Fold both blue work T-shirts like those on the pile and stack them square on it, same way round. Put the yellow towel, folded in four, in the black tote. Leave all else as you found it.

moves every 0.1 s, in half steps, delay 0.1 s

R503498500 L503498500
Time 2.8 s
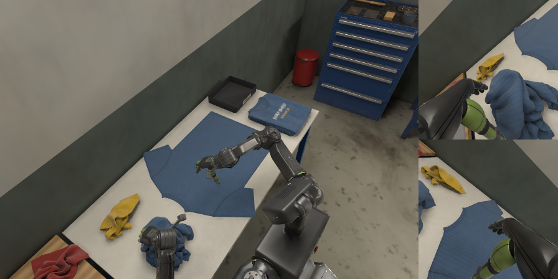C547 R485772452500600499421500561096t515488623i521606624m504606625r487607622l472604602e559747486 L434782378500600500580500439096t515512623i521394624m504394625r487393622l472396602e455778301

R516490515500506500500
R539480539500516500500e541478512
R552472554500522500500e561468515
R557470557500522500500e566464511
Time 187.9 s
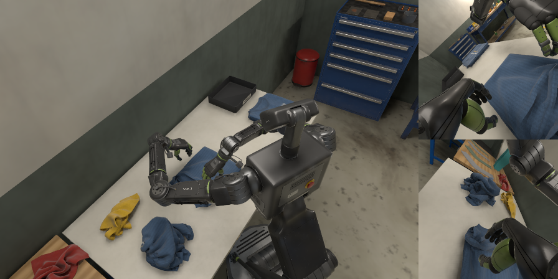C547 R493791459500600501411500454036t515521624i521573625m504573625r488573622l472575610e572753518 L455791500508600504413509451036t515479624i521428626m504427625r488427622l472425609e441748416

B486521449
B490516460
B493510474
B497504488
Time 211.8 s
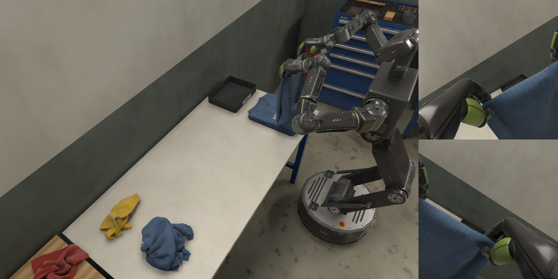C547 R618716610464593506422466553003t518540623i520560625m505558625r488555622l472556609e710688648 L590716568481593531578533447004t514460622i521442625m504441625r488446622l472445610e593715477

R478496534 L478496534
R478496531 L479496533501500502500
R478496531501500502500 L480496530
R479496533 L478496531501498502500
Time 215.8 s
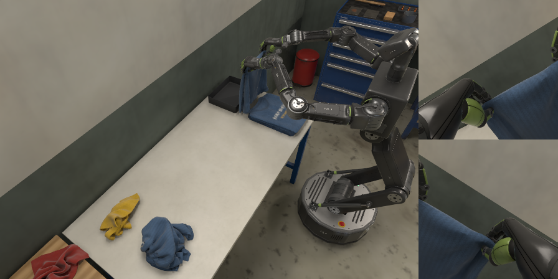C547 R572735654457590510425458551003t518540623i520560625m505558625r488555622l472556609e688707645 L544735612473590535576542451004t514460622i520442625m504441625r488446622l472445610e594724511

R503496498 L502496496
hold
hold
R503496498
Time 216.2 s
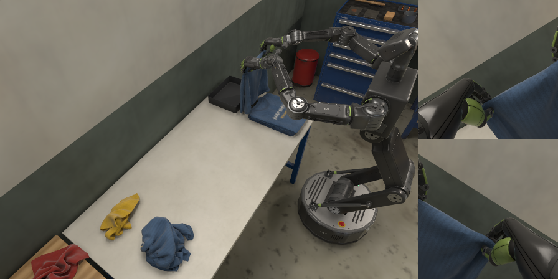C547 R572735654457590510425458551003t518540623i520560626m505558625r488555622l472556609e688707645 L544735612473590535577542451004t514460622i520442625m504441625r488446622l472445610e594724510

hold
hold
hold
hold
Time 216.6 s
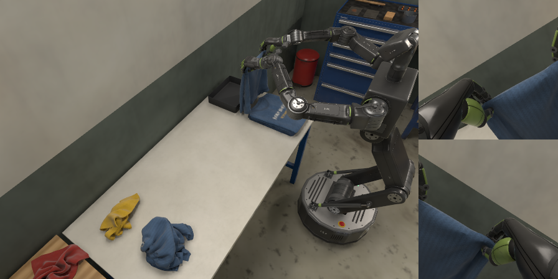C547 R572735654457590510425458551003t518540623i520560626m505558625r488555622l472556609e688707645 L544735612473590535576542451004t514460622i520442625m504441625r488446622l472445610e594724510

hold
hold
hold
R516500488 L514500489501500502500
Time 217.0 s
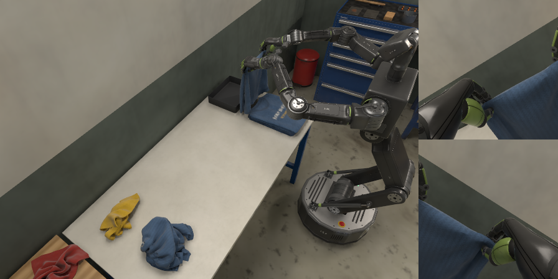C547 R572735654457590510425458551003t518540623i520560626m505558625r488555622l472556609e688707645 L544735612473590535577542451004t514460622i520442625m504441625r488446622l472445610e594724510

R527504480501500502500 L527502480
R533504478502500503500 L532504476501500502500
R535504477 L532504476501500502500
R532504476501500502500 L531506477501500502500
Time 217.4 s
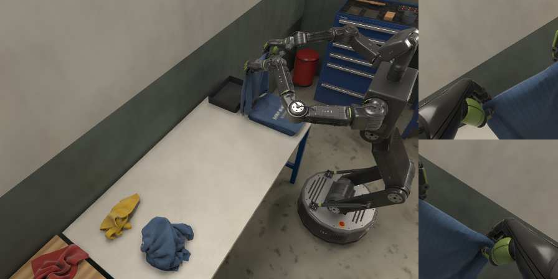C547 R577736651456589511425457551003t518540623i520560626m505558625r488555622l472556609e692707647 L549736608472589536576543451004t514460622i520442625m504441625r488446622l472445610e593725506

R531506477501500502500 L531504477503500500500
R531506477500500503500 L532504479503500500500
R533506478500500503500 L532506476501500502500
R533510478501500502500e520504510 L533508478501500502500
